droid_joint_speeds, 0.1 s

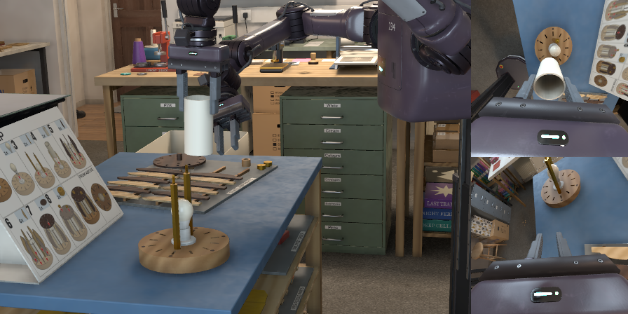R joints 92 58 -103 107 -35 24 -88, 496 -68 167, 8 75 -65, 84 -40 -36, 27. L joints 131 20 -128 75 -77 42 17, 578 177 308, 4 -4 -100, 86 -51 6, 56. Torso joints 773. Base. Camera 700 1692 574, -12 -96 -24, -99 13 -4

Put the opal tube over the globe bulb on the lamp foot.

[0.00, 0.00, 0.00, 0.00, 0.00, 0.00, 0.00, 0.75, 0.00, 0.00, 0.00, 0.00, 0.00, 0.00, 0.00, 0.54, 0.000, 0.000, 0.021, 0.04]
